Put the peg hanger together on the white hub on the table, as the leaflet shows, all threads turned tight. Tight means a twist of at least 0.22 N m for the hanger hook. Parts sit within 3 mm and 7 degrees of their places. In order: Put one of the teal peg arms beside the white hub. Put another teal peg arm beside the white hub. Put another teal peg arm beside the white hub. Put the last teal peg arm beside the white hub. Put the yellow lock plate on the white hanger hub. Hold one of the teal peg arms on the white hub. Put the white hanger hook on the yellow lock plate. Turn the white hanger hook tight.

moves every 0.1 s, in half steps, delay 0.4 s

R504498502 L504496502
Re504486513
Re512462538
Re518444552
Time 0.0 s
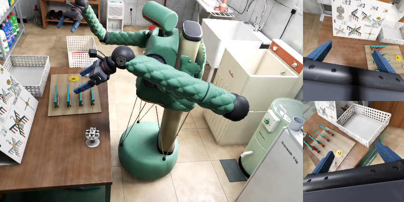C538 R384669623464559428414509550110e434730741 L445646452421562499497498600110e608650442

R503496504e519440550
Re519438546
Re523438548
Re523438543
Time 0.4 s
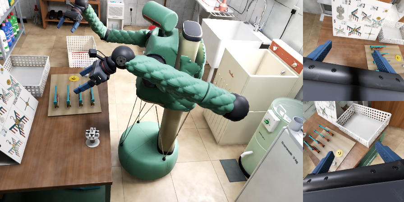C538 R384669623464559428414508550110e435726745 L445646452421562499497498600110e608650442

Re521438538
Re522436536
Re520440531
Re521440529
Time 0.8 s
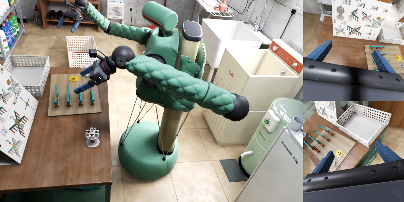C538 R384669623464559428414508550110e441709758 L445646452421562499497498600110e608650442

Re522438527
Re520438522
Re518442518
Re518444514
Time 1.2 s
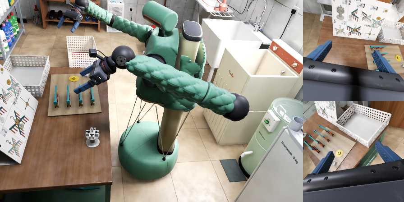C538 R384669623464559428414508550110e445695766 L445646452421562499497498600110e608650442

Re520442515
Re519442512
Re518444509
Re517446506
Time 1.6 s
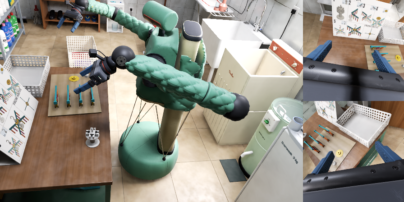C538 R384669623464559428414509550110e450682770 L445646452421562499497498600110e608650442

Re519446507
Re518446505
Re517446502
Re515452501
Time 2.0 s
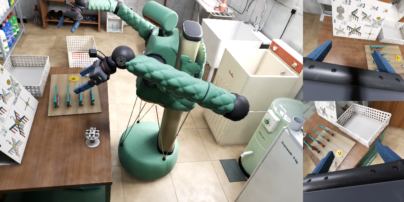C538 R384669623464559428414509550110e453673772 L445646452421562499497498600110e608650442

hold
hold
hold
hold
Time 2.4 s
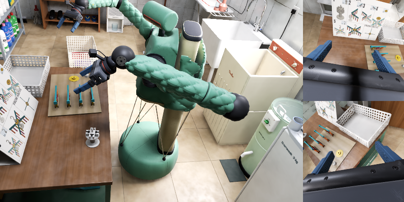C538 R384669623464559428414509550110e458661774 L445646452421562499497498600110e608650442

B498505503
B493513508
B487523513
R506494492 B482533518
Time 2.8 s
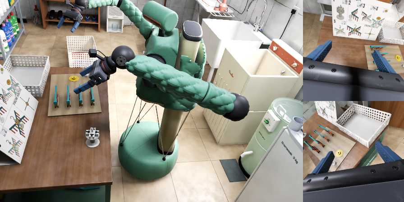C538 R384669623464559428414509550110e459658774 L445646452421562499497498600110e608650442

B478542524
B474548528
B470554531
L502498501 B469556532
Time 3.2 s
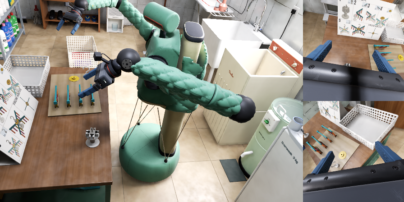C538 R386669612466559426413509548110e458657767 L452646443422562496494499600110e614650438

B469557533
B469556533
B471553531
B474548528
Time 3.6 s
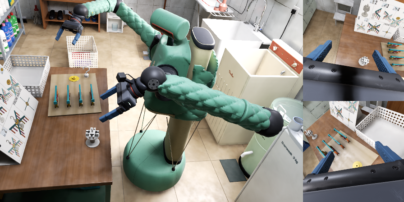C538 R399669570473559424408509539110e454657729 L481646408422562489485498599110e644650419

B477541524
B481534520
B488524514
B493514509
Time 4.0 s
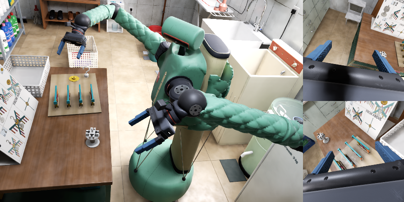C538 R412669537479559422405508531110e454658704 L507646382423562483477498597110e665650408

hold
hold
hold
hold
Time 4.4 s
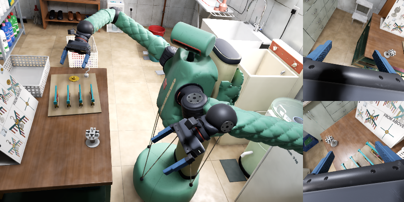C538 R421669517483559421404508526110e456658683 L525646367424562479472498596110e683649400

hold
hold
hold
hold
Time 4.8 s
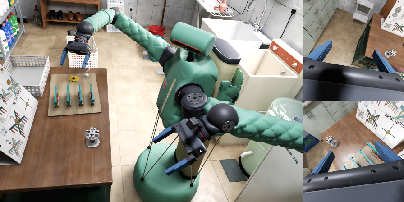C538 R421669517484559421404509526110e455658681 L525646367425562478471499596110e685649399

hold
hold
R513506502504494502460
R526518502506486501460
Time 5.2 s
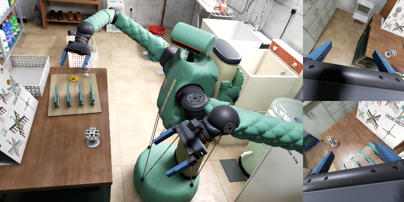C538 R422669516484559421404508526110e455658681 L525646366424562479471498596110e685650399

R539530502511478501460
R548538502514472503460
R555542503516468504460
R556548504516466504474
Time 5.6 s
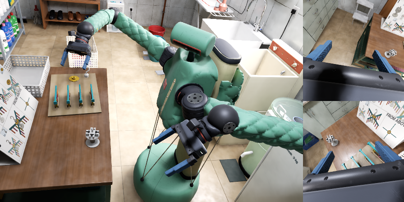C538 R423670516486560421403508523110e455658681 L525646366424562479471498596110e685650400

R556552504516466504500e484514483
R554558505517466506500
R549564505514468507500
R540568505511474505500
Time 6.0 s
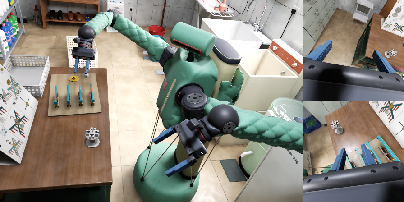C538 R433679516500568427400504503035e453661679 L525646366424562479471498596110e685650400

R525556504507484504500
R514542503504492502500
R505520503
hold
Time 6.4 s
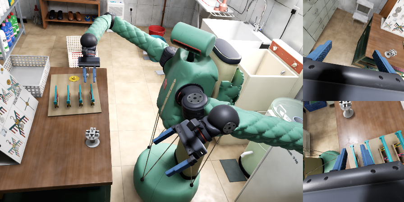C538 R444692517513576436402500480035e450665676 L525646366424562479471498596110e685650400

hold
hold
hold
hold
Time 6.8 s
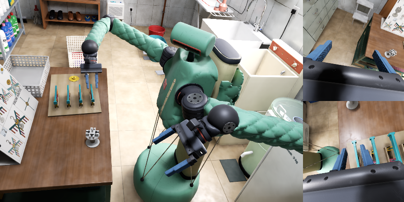C538 R446700517516578439403500474035e448669675 L525646366424562479471498596110e685650400

R503496504e501490498
Re501490498
R503496504
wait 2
R501514503
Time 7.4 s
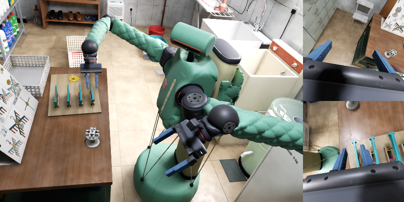C538 R446700517516578439403500474035e449668675 L525646366424562479471498596110e685650400

R502532501
R502548501
R500554500500502500500
R500546500
R502532501
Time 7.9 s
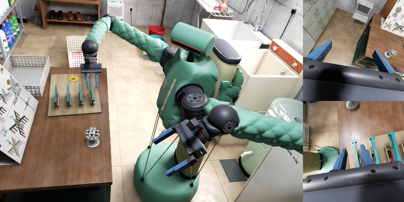C538 R446701517516578439403500474035e449668676 L525646366424562479471498596110e685650400

R501516503
R501504503
hold
hold
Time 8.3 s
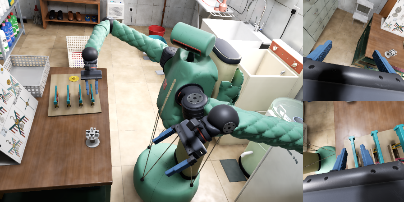C538 R446712517516578439403500475035e448674676 L525646366424562479471498596110e685650400

R501498503500500500465
hold
hold
hold
hold
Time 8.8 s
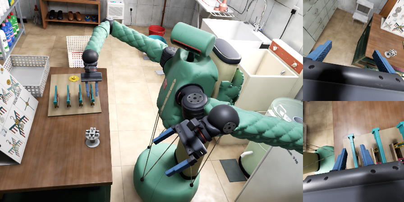C538 R446714517515578439403500475035e448675676 L525646366424562479471498596110e685650400

R504496502
R504486502
R504468502
R502442501e499472497
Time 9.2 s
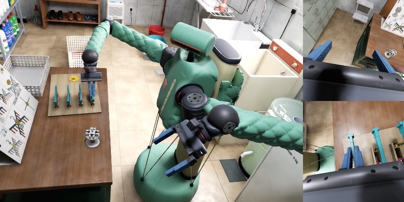C538 R446714517515578439403500475007e448675676 L525646366424562479471498596110e685650400

R503416499e499458493
R504402488500502500500e494450481
R507404472500504500500
R511410452500506500500
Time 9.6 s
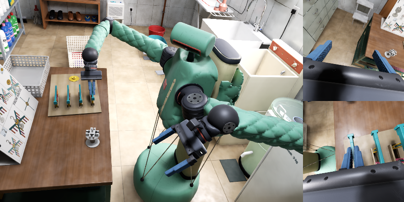C538 R446710517515578439403500475007e448674676 L525646366424562479471498596110e685650400

R515428431500506500500
R519446415498508499500e464448416
R521462407498510499500e466446408
R524478405500512500500e467450402
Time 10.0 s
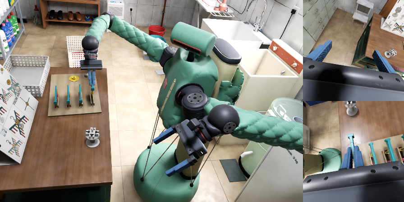C538 R447690512514578439403500477007e447663672 L525646366424562479471498596110e685650400

R524488400499512502500e468456396
R524500400497512501500e472462396
R523512399497512501500e476466393
R519526415499510502500e480478402
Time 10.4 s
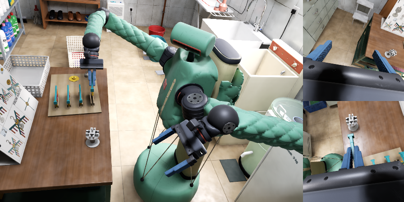C538 R451681493511578438401501483007e440652655 L525646366424562479471498596110e685650400

R518540430500508500500e481492418
R511546456498506499500
R506544480
R503528495
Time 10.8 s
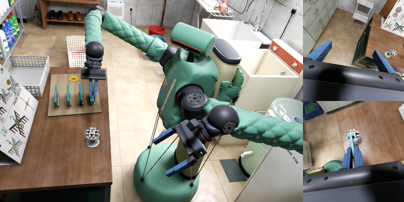C538 R455682472505578437400500492007e435643634 L525646366424562479471498596110e685650400

R502510501
hold
hold
R501498503
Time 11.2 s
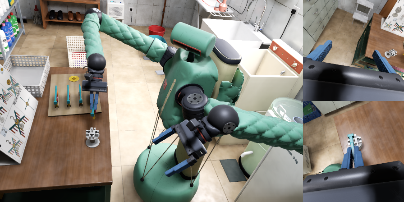C538 R457692463504577437400501495007e432643622 L525646366424562479471498596110e685649400

R501510503
R501528503
R501548503
R501564503e490528488
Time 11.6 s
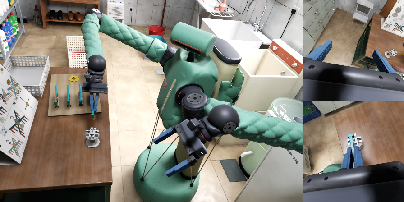C538 R457692463504577437400501495007e431644621 L525646366424562479471498596110e685649400

R502564501
R504548502499498502500
R503530504
hold
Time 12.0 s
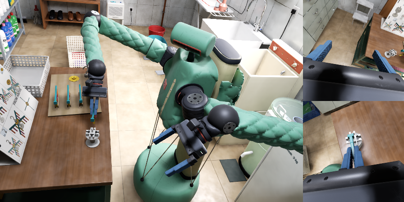C538 R457703463504577437400501495007e430648621 L525646366424562479471498596110e685649400

hold
R502496501
hold
hold
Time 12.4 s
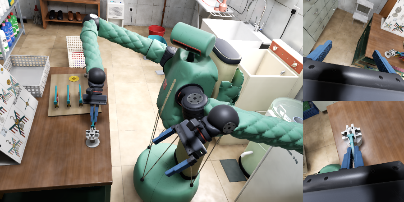C538 R457710463504577437400500494007e429652620 L525646366424562479471498596110e685649400

R501500503
R501502503
R502506501
R502508501
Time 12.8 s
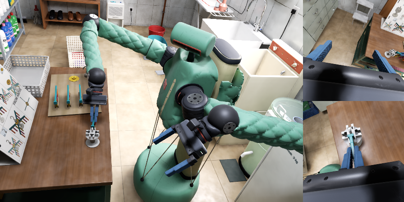C538 R457710463504577437400500494007e429652620 L525646366424562479471498596110e685649400

R502510501
R503514504
R503518504
R501518503
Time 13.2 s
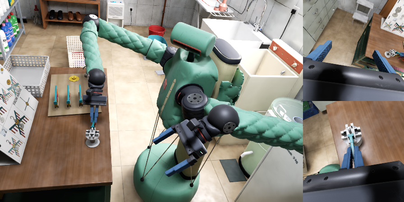C538 R457712463504577437400500494007e429653620 L525646366424562479471498596110e685649400

R502510501
hold
R502498501500500500500
R501498503
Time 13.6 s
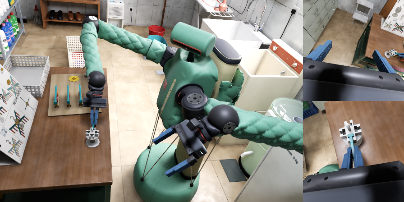C538 R457715463504577437400500494007e428655620 L525646366424562479471498596110e685649400

R501498503500500500529
hold
hold
hold
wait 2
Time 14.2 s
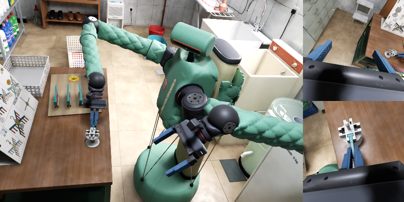C538 R457716463504577437400500494007e428656619 L525646366424562479471498596110e685649400

R503494504
R503478504e503486495
R500458504e506476496
R495436513500498500500e509474514
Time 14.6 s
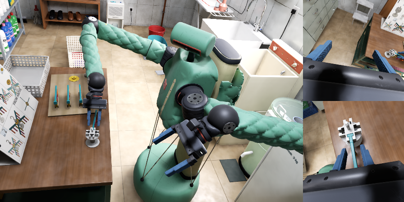C538 R457717463504578437400500494036e428656619 L525646366424562479471498596110e685649400

R487426529500496500500e512480533
R473438556500494500500e514496561
R460458578500492500500e516516582
R454476589498490499500e519530591
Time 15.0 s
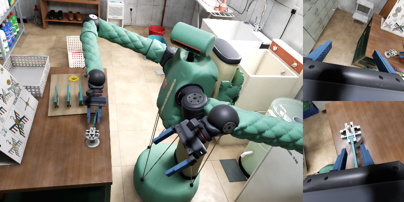C538 R457711463504578437400500494036e429653620 L525646366424562479471498596110e685649400

R453486591498490499500e521540591
R456490590500490500500e522542581
R455496592500490500500e526542585
R456500590500490500500
